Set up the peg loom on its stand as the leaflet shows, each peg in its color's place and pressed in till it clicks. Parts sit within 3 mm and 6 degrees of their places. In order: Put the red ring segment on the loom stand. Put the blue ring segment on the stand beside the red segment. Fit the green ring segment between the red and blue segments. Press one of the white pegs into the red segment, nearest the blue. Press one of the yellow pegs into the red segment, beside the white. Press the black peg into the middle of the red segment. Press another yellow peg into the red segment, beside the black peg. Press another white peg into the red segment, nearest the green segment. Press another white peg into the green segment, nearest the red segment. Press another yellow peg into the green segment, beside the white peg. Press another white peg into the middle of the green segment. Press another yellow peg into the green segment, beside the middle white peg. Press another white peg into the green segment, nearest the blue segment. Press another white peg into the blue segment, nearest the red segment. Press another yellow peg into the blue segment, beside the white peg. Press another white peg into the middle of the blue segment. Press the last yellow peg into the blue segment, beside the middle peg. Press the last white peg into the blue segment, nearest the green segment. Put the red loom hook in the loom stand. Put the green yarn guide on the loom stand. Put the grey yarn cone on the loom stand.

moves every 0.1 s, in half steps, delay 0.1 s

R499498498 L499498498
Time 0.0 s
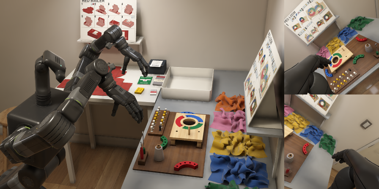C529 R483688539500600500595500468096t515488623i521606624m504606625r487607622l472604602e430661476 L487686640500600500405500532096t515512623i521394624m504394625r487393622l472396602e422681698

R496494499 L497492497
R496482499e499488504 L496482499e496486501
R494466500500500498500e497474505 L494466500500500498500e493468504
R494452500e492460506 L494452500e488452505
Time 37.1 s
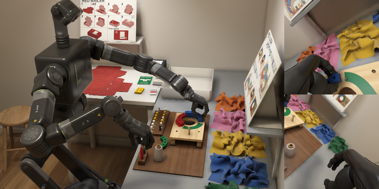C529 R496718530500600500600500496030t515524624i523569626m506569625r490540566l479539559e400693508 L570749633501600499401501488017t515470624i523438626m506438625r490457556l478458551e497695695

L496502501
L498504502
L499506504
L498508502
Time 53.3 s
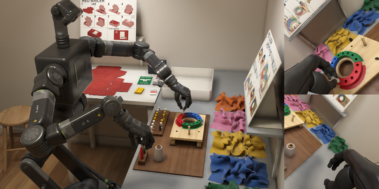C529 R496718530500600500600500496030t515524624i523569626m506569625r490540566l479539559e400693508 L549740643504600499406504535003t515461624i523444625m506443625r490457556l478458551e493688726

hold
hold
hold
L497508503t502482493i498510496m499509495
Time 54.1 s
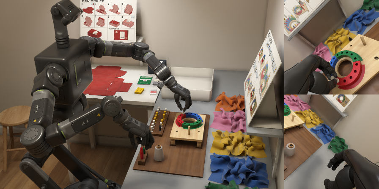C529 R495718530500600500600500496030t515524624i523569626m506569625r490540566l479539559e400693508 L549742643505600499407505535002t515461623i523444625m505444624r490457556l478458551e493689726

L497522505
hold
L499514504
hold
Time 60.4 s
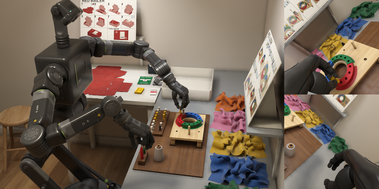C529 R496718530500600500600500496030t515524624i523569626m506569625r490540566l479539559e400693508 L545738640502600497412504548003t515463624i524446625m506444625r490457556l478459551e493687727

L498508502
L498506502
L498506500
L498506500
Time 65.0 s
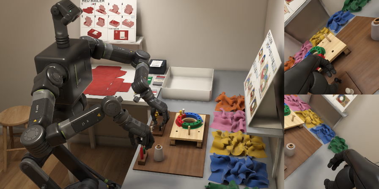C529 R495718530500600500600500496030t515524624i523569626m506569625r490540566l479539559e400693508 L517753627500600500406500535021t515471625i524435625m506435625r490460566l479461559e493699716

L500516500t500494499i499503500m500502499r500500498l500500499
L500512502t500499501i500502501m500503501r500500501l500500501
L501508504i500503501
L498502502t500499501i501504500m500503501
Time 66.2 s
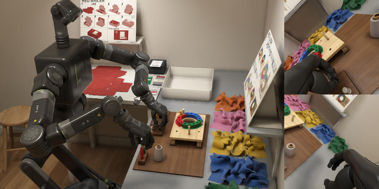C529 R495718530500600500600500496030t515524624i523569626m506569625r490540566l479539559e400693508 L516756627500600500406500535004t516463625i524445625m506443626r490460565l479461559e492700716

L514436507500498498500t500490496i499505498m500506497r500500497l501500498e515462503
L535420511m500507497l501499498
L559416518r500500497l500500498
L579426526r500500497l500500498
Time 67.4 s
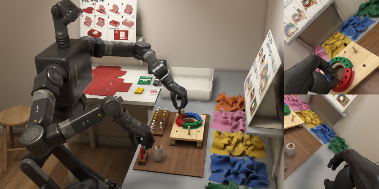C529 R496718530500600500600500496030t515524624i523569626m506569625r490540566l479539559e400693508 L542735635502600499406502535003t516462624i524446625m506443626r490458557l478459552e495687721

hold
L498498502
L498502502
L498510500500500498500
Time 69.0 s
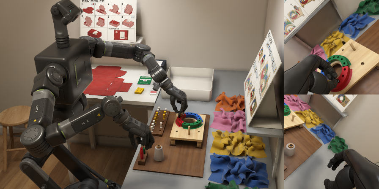C529 R495718530500600500600500496030t515524624i523569626m506569625r490540566l479539559e400693508 L542741634503600498406504535003t515462624i524446625m506443625r490458556l478458551e495690720

Lt500485495m500509496
L498504502t500482493i498507497m499510495
L499508504t501479492i497509497m499512495
L497514505t501479491m499512494
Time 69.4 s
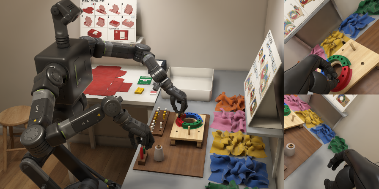C529 R495718530500600500600500496030t515524624i523569626m506569625r490540566l479539559e400693508 L542741634503600498406504535002t516462624i524446624m507443625r490457556l478458551e495690720

L497518505
L497520505i498510496
L497520507
L497522507
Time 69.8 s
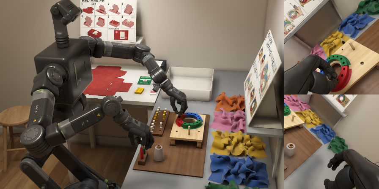C529 R495718530500600500600500496030t515524624i523569626m506569625r490540566l479539559e400693508 L542742634504600498406504535001t516461624i523446625m506444625r490457556l478458551e494691720

hold
hold
hold
L499508504t500489496i499505498m499506497
L498502502t500501500i500501500m500501500
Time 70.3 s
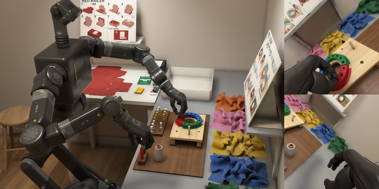C529 R495718530500600500600500496030t515524624i523569626m506569625r490540566l479539559e400693508 L542743635504600498406504535001t516461624i524447625m506444625r490457556l478458551e494691720

L498500502i500499500m500499500
Lt500501500i500498500m501498500
Lt500501500i500497500m500498500
Lt500502500i500497500m500497500
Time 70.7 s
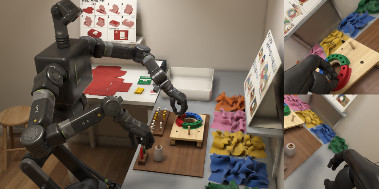C529 R496718530500600500600500496030t515524624i523569626m506569625r490540566l479539559e400693508 L542743634503600498406503535005t516464624i524445625m506442625r490457556l478458551e494691720

L498496502t500507500i500491500m500493500r500502503l501502502
L498492502t499506500i500490500m500492500r500501503l501503503
L498480502i499492500m500495500r500502507l500502505
L497472507i500498500m500499500
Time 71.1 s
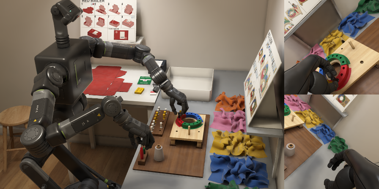C529 R496718530500600500600500496030t515524624i523569626m506569625r490540566l479539559e400693508 L542743634503600499406503535017t516469624i524438625m506436625r490458558l479460553e494691720

L484464520m500502500r500500504l500500502
L469466537t500502500i500501500m500501500r500500502l501500502
L450486560500500502500r500500502e478486560
L435510576i500499500l501500502e465494575
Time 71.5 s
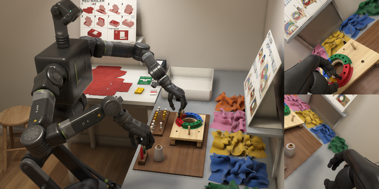C529 R496718530500600500600500496030t515524624i523569626m506569625r490540566l479539559e400693508 L539737638503600498406503535020t515470624i524435625m506435625r490459564l478461557e493688725

L431534578503500503500l500500502e457504577
L440548570r500501501
L458556550
L474554530500500502500
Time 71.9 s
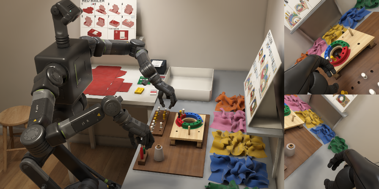C529 R495718530500600500600500496030t515524624i523569626m506569625r490540566l479539559e400693508 L526742653502600500406502535022t515472624i524434625m506435625r490459565l478461559e485689739

L487544515501500504500
L495532505
L500516502
hold
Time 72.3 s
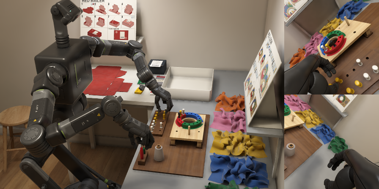C529 R495718530500600500600500496030t515524624i523569626m506569625r490540566l479539559e400693508 L523752657500600500406500535022t515472624i524434625m506435625r490460566l478461559e482692742

hold
hold
L500506500t500499500i500501500
L500514500t500496500m500502500
L500518500t500499500
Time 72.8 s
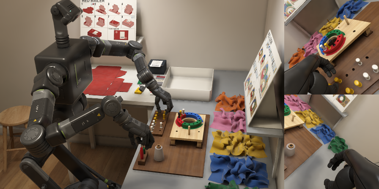C529 R495718530500600500600500496030t515524624i523569626m506569625r490540566l479539559e400693508 L523753657500600500406500535022t515472624i524434625m506435625r490460566l478461559e482693742

L500516502t500499500m500501500
L498510502t501495499i499503500m500503499r500499499l501500499
L498508502t500496500i500504500m500504500r500499500l501500500
hold
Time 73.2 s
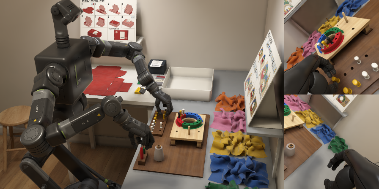C529 R495718530500600500600500496030t515524624i523569626m506569625r490540566l479539559e400693508 L523756657500600500406500535018t515469624i524436625m506437625r490460566l478461559e481695742

Lt500498501i500504500m500504501r500500501l500500501
Lt500497500i500504500m500504500
Lt500497500i500504500m500505500
Lt500496500i500504500m500505500
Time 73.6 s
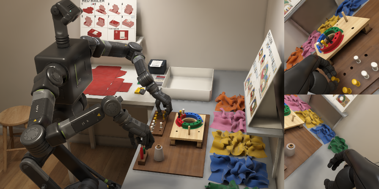C529 R495718530500600500600500496030t515524624i523569626m506569625r490540566l479539559e400693508 L523757657500600500406500535009t515465624i524441625m506442625r490460566l479461560e481695742

L500496500t500501500i500504500m500500499
L498486500i500505500m500499499
L498474500t500497499i500501500m500502499
L502456500t501489497i499502499m500506499r500500498l500500499e509476502
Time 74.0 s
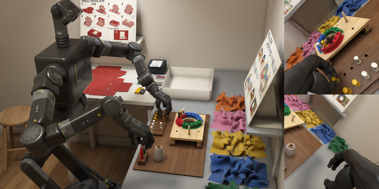C529 R495718530500600500600500496030t515524624i523569626m506569625r490540566l479539559e400693508 L523756656500600500406500535007t515466625i524445626m506443625r490460566l479461560e481695742

L508438490500500498500t501485496i499503498m499508498r500500497l501500497
L521424473t501487496
L531420452i499505498r500500497l501499497
L544424437m500506497r500500497l501499497
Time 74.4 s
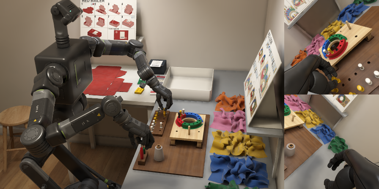C529 R495718530500600500600500496030t515524624i523569626m506569625r490540566l479539559e400693508 L525745654501600500406501535003t516463624i524444625m506445626r490460564l479461557e484690740

L549436426500500498500i498506498
L554450421m500506497r500500497l500500498e544480421
L553466423l500500498e538482420
L544490437498500498500t500488496m500507496r500499497l500500498
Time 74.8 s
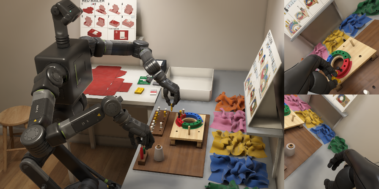C529 R495718530500600500600500496030t515524624i523569626m506569625r490540566l479539559e400693508 L535732639501600500406501535003t516463624i524444625m506445625r490460561l479460554e493686726

L531512454t500486495i499507497r500499497l500499498
L516524478t500485495i498508497m500508496
L505524495500500498500r500499498l500499499
L498514502i498507497l500499499
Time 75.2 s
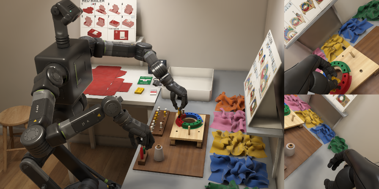C529 R496718530500600500600500496030t515524624i523569626m506569625r490540566l479539559e400693508 L542733629501600499406502535003t516463624i524445625m507445625r490459557l479459552e497686715

Lr499499499
L498498502
L498498502500500498500
hold
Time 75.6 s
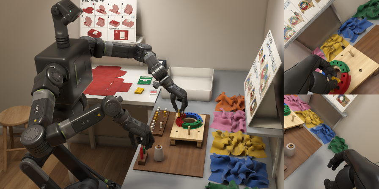C529 R496718530500600500600500496030t515524624i523569626m506569625r490540566l479539559e400693508 L542735629502600499406502535003t516463624i524444625m507445625r490458556l478458551e497687715

hold
L501506504
L500514502502500502500
L500516502
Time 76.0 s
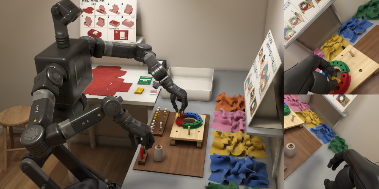C529 R495718530500600500600500496030t515524624i523569626m506569625r490540566l479539559e400693508 L542735629503600499406503535003t516463624i524444625m507445625r490458556l478458551e497688715

L498512502
L499510504
L498508502
L498506502
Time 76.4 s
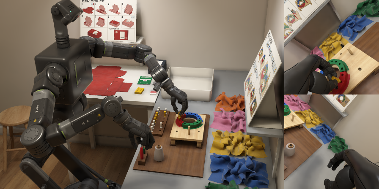C529 R496718530500600500600500496030t515524624i523569626m506569625r490540566l479539559e400693508 L542739629502600500406502535003t516463624i524444625m507445625r490458556l478458551e497689715

L498506502
L498506502
L498506502
L498506502
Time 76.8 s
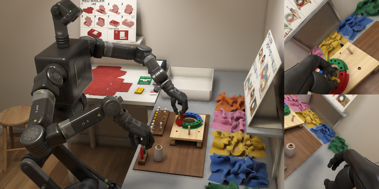C529 R496718530500600500600500496030t515524624i523569626m506569625r490540566l479539559e400693508 L542740629502600500406502535003t516463624i524444625m507445625r490458556l478458551e496690715

hold
hold
hold
L498508502t500481492i498509496m499511494r500499499
L497514505t500479492i498510496m499512494
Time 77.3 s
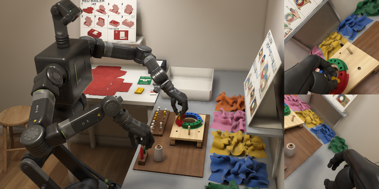C529 R495718530500600500600500496030t515524624i523569626m506569625r490540566l479539559e400693508 L543741629502600500406502535003t516463624i524444625m507446625r490458556l478458551e496690715

L497518505
L497520505
L497520505
L497522505502500502500
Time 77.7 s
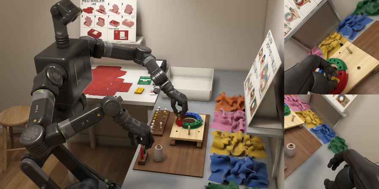C529 R495718530500600500600500496030t515524624i523569626m506569625r490540566l479539559e400693508 L542742629503600500406503535002t516463624i524445625m508446625r490457556l478458551e496691715

hold
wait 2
L499508504t500489496i499505498m499506497
L498502502t500501500i500501500m500501500
L498500502i500499500m500499500
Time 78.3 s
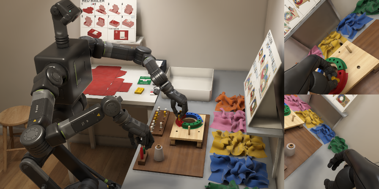C529 R495718530500600500600500496030t515524624i523569626m506569625r490540566l479539559e400693508 L542743629503600500406503535002t516463624i524445625m508446625r490457556l478458551e496691714

Lt500501500i500498500m500498500e502494500
Lt500501500i500497500m500497500
Lt500502500i500497500m500497500
L497496503t499506499i500492500m500490500r500501504l500501503
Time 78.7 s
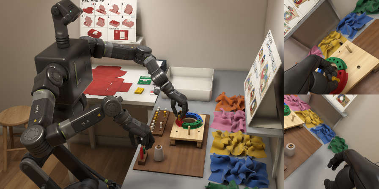C529 R496718530500600500600500496030t515524624i523569626m506569625r490540566l479539559e400693508 L543743629502600501406502535007t516465625i524442625m507444624r490457556l478458551e496691714

L498492502i499493500m499490500
L498480502t499504500i499496501m499494501r500502507l501502506
L497472503
L481464506r500500504l500500503
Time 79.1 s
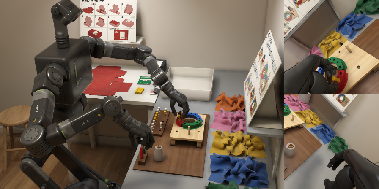C529 R496718530500600500600500496030t515524624i523569626m506569625r490540566l479539559e400693508 L542742629502600501406502535021t515471624i524435625m507434625r490459560l478460554e496690714

L461466510i500499500r500500502l500500502
L432486517r500500502l500500502
L415514523498500502500e486510532
L413538523r500500502e484520530
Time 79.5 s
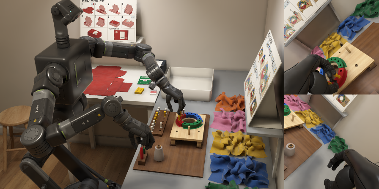C529 R496718530500600500600500496030t515524624i523569626m506569625r490540566l479539559e400693508 L535736631503600501406502535021t515471624i524435626m507435626r490459564l478461558e496689718

L424552519
L446558514500500502500
L469554509
L487542505500500502500
